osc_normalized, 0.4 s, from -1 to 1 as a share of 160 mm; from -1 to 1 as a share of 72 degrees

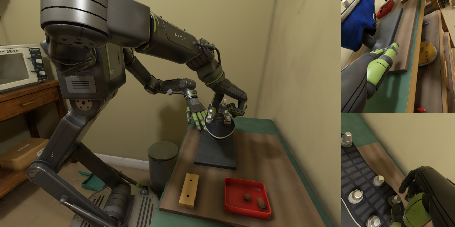R 512 -234 161, 0 -1 -100, 98 19 0, 13, tips 17 27 107, 17 67 108, 6 44 74, -10 40 66, -21 39 59. L 430 38 -4, 5 -15 -99, -31 94 -16, 29, tips 56 -104 74, 26 -141 101, 4 -154 102, -18 -145 97, -40 -123 85. Base. Camera 364 -771 400, -5 92 -38, 100 5 -2

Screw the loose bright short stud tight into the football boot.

[0.008, 0.004, 0.004, -0.001, 0.002, 0.405, 0.73, 0.000, 0.000, 0.000, 0.000, 0.000, 0.000, 0.000, 0.000, 0.000, 0.000, 0.000, 0.000, 0.000, 0.000, 0.000, 0.000, 0.000, 0.000, 0.000, 0.000, 0.000, 0.72, 0.000, 0.000, 0.000, 0.000, 0.000, 0.000, 0.000, 0.000, 0.000, 0.000, 0.000, 0.000, 0.000, 0.000, 0.000, 0.000, 0.000, 0.000]
